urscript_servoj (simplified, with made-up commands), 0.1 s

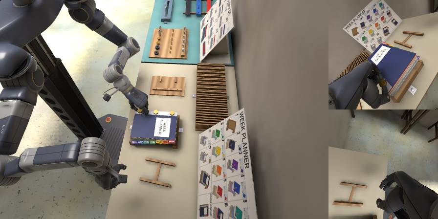R joints 73 74 -80 94 73 -102 127, 443 -365 186, 20 54 -82, -28 -77 -57, 29, tips 14 25 124, 23 68 126, 7 69 125, -10 40 66, -22 39 59. L joints 20 32 -86 107 1 -89 62, 387 -37 89, 0 -2 -100, -98 19 0, 9, tips 17 -29 107, 18 -64 108, 7 -43 74, -10 -40 66, -21 -39 59. Torso joints 628. Base. Camera 694 -528 956, -19 52 -84, 96 28 -5
right: servoj([1.2756, 1.2885, -1.3967, 1.6360, 1.2662, -1.7772, 2.2250])
right: rq_move(178)
right: set_thumb([0.014, 0.025, 0.124])
right: set_index([0.023, 0.068, 0.126])
right: set_middle([0.007, 0.069, 0.125])
right: set_ring([-0.010, 0.040, 0.066])
right: set_little([-0.022, 0.039, 0.059])
left: servoj([0.3414, 0.5648, -1.5069, 1.8753, 0.0139, -1.5473, 1.0756])
left: rq_move(230)
left: set_thumb([0.017, -0.029, 0.107])
left: set_index([0.018, -0.064, 0.108])
left: set_middle([0.007, -0.043, 0.074])
left: set_ring([-0.010, -0.040, 0.066])
left: set_little([-0.021, -0.039, 0.059])
set_torso([0.628])
set_base([0.000, 0.000, 0.0000])

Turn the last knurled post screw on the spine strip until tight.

right: servoj([1.2744, 1.2892, -1.3959, 1.6381, 1.2668, -1.7784, 2.2280])
right: rq_move(179)
right: set_thumb([0.015, 0.025, 0.124])
right: set_little([-0.021, 0.039, 0.059])
left: servoj([0.2215, 0.5509, -1.4352, 1.8368, -0.0613, -1.6745, 1.2181])
left: rq_move(237)
left: set_thumb([0.017, -0.030, 0.106])
left: set_index([0.018, -0.062, 0.107])
left: set_middle([0.007, -0.044, 0.073])
left: set_ring([-0.010, -0.040, 0.065])
left: set_little([-0.021, -0.039, 0.060])
set_base([0.000, 0.000, 0.0001])
